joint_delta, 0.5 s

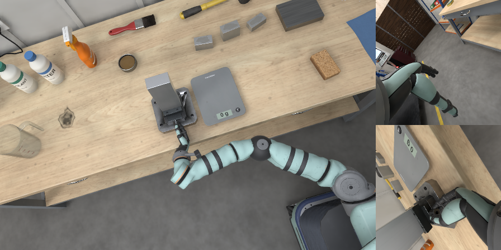R joints 99 68 -61 55 72 -137 -54, 648 -601 60, 6 -98 21, -24 -22 -95, 13, tips 12 27 104, 18 51 105, 4 55 106. L joints 162 51 -89 106 135 -104 121, 477 -9 138, 0 0 -100, -100 0 0, 81, tips 13 10 103, 18 -89 104, 3 -90 105. Torso joints 63. Camera 554 -249 1105, 5 -31 -95, -95 27 -14

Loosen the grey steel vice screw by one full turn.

R528422451350493419241487t495515494i499491496m500490496 L499498500498500500499500
